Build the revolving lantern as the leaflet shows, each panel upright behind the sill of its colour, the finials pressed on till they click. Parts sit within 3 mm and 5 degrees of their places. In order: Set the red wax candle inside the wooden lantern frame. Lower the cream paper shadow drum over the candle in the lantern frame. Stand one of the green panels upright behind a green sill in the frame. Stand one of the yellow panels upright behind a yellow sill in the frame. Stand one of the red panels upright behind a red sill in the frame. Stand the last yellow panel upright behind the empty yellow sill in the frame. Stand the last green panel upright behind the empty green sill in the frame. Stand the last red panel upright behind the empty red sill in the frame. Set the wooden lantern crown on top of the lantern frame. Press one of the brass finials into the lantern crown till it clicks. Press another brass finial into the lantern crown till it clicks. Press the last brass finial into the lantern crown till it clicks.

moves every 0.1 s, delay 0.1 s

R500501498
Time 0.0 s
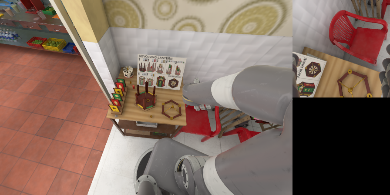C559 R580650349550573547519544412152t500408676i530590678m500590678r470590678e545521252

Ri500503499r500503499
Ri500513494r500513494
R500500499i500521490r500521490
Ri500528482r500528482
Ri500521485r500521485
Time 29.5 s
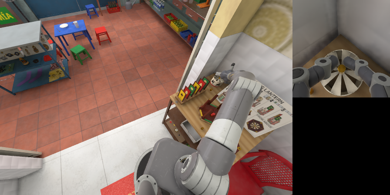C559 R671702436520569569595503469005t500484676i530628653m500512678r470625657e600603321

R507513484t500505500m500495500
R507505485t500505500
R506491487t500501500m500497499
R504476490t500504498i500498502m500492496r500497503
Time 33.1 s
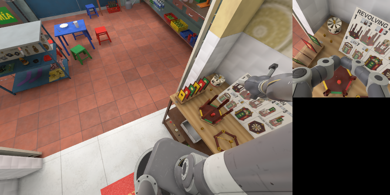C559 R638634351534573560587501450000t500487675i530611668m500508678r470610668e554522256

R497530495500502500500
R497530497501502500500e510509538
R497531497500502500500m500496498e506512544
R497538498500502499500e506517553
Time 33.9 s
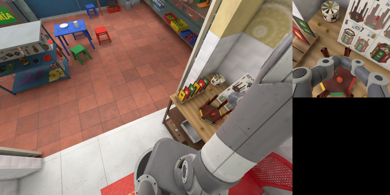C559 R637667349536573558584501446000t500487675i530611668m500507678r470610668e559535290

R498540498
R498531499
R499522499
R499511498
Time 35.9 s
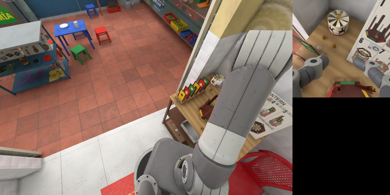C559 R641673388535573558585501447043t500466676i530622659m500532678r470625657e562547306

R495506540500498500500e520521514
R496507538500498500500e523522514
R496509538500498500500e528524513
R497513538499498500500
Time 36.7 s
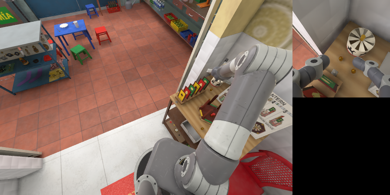C559 R642682424531575558588500453042t500466676i530622659m500531678r470625657e588565311

R521519525501498500500e553559499
R524519517e543557499
R525516509e532552501
R520513503
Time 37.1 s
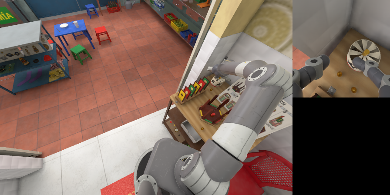C559 R652690433530575559589500454042t500466676i530622659m500531678r470625657e604583310

R515510500
R513508499
R512508499
R513508498
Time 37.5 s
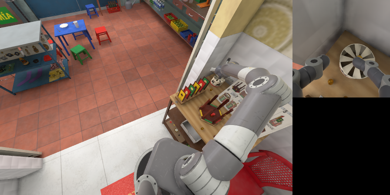C559 R659694434530575559589500454042t500466676i530622659m500531678r470625657e610592309

R512507498
R513507496
R512507496
R511506497
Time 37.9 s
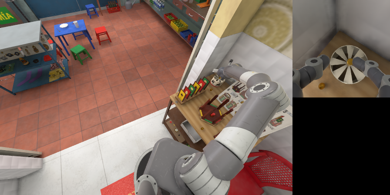C559 R666697434530575559589500455042t500466676i530622659m500531678r470625657e614599307

R510505497
R504503498
hold
hold
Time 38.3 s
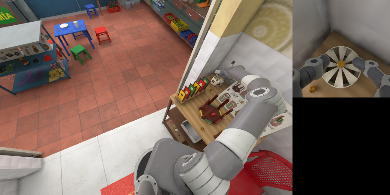C559 R670699433530575559589500455042t500466676i530622659m500531678r470625657e615603306

R497503498t500503500i500503497m500497500
R498507498t500505500m500495500
R498511499
R497511499t500505500i500503497m500495500
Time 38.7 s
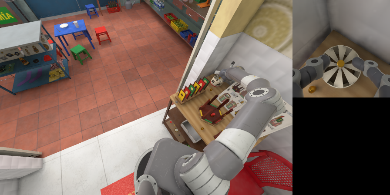C559 R670702433530575559589500454036t500469676i530622660m500528678r470625657e616605307

R496510498t500505500m500495500
R497508498t500505500m500495500
R497505499t500505500m500495500
R497502499t500505500m500495500
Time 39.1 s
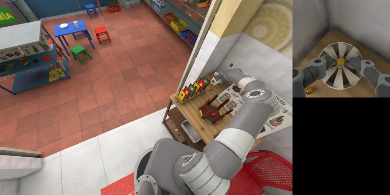C559 R670706433530575559589500454024t500475676i530621660m500522678r470625657e615608307

R496500498t500504500m500495500
R496500498t500504500m500495500
Rt500504500m500495500
Rt500504500m500495500
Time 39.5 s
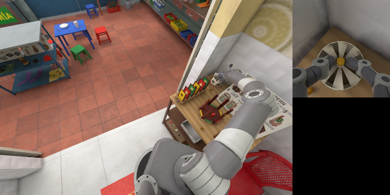C559 R670707433530575559589500454014t500479676i530621660m500517678r470625657e615608307

Rt500500501m500499500
R496498498t500502499i500503497m500495498r500498502
R496493499t500505498i500499501m500491496r500493506
R494487500t500507497i500495504m500488495
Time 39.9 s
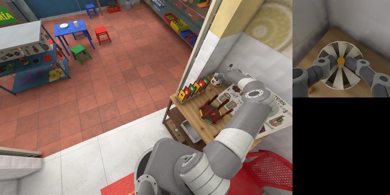C559 R670706433530575559589500455012t500480676i530620661m500516678r470623659e615608307

R487479501i500492506r500493506
R478474503t500508497i500492506r500492506
R472467505i500492506m500489496r500492506
R469463503i500492505r500492506e486477508
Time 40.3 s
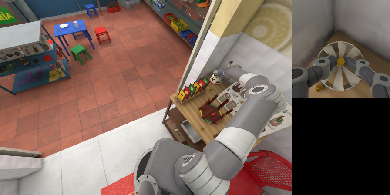C559 R663695435530574560589501454011t500481675i530612668m500515678r470613666e612596308

R469460498i500495503r500492505e485472504
R470459492e487471499
R473462483500500500500i500496502r500497502e487468494
R476464475500501500500i500495503r500496502
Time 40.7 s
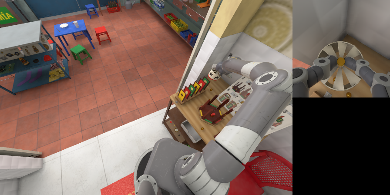C559 R651678431530574560589501454011t500481675i530606671m500515678r470606671e603574305

R478468468i500495503r500495503
R480473463499501500500i500495502r500497502
R483479458i500497501r500497501
R485483455499501500500
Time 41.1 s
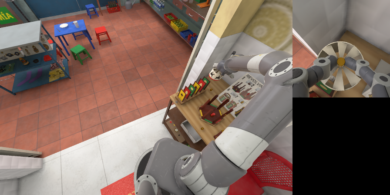C559 R643665416531574560588501452011t500481675i530599674m500515678r470602673e592554296

R487487453i500496502r500499500
R486492451499501500500r500497501
R487496450r500495502
R488497450499501499500
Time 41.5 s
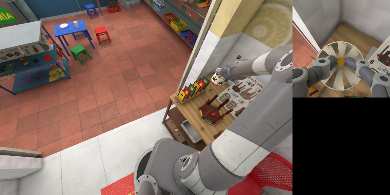C559 R639658395532574559587502451011t500481675i530596676m500515678r470598675e576539289

R490499449499502499500e477489495
R491501448e487490490
R494502447499501500500
R493503449499501500500
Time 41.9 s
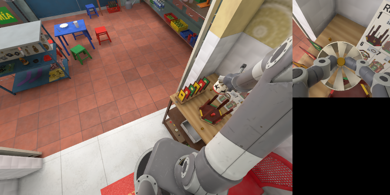C559 R636657374534574559586501449011t500481675i530595676m500515678r470596676e564532283

R492505451
R493506454
R495506461
R496508470
